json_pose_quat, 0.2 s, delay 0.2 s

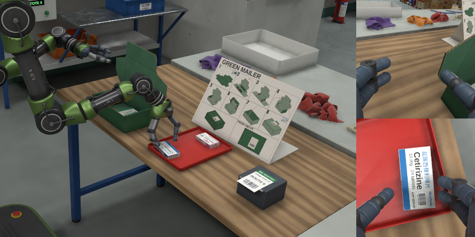R 536 -449 826, -6 -37 -93, -99 16 0, 62, tips 0 -40 146, 12 39 147, -12 39 147. L 622 95 962, 82 -47 -31, -50 -87 0, 70, tips 0 44 145, 12 -43 146, -12 -43 146. Base. Camera -492 -1660 1748, 59 66 -46, 77 -64 7
{"right": {"position": [0.536, -0.449, 0.826], "rotation": [0.144, 0.637, -0.748, 0.123], "gripper": 0.062, "thumb": [0.000, -0.040, 0.146], "index": [0.012, 0.039, 0.147], "middle": [-0.012, 0.039, 0.147]}, "left": {"position": [0.622, 0.095, 0.962], "rotation": [0.151, 0.782, -0.211, 0.567], "gripper": 0.070, "thumb": [0.000, 0.044, 0.145], "index": [0.012, -0.043, 0.146], "middle": [-0.012, -0.043, 0.146]}, "base": [0.000, 0.000, 0.000]}

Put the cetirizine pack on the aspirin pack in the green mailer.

{"right": {"position": [0.536, -0.449, 0.803], "rotation": [0.142, 0.639, -0.746, 0.124], "gripper": 0.061, "middle": [-0.012, 0.039, 0.146]}, "left": {"rotation": [0.150, 0.783, -0.212, 0.566]}}
